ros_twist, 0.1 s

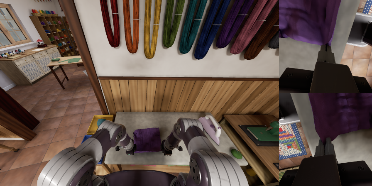R 337 -191 936, 10 7 -99, 99 0 10, 6. L 340 61 934, 11 -17 -98, -99 0 -11, 2. Base. Camera 40 12 1786, 78 0 -63, 0 -100 1

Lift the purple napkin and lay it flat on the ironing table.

right_twist: {linear: {x: 0.000, y: 0.000, z: 0.000}, angular: {x: 0.00, y: 0.00, z: 0.00}}
right_gripper: {position: 0.003}
left_twist: {linear: {x: 0.000, y: 0.000, z: 0.000}, angular: {x: 0.00, y: 0.00, z: 0.00}}
left_gripper: {position: 0.003}
cmd_vel: {linear: {x: 0.000, y: 0.000}, angular: {z: 0.00}}
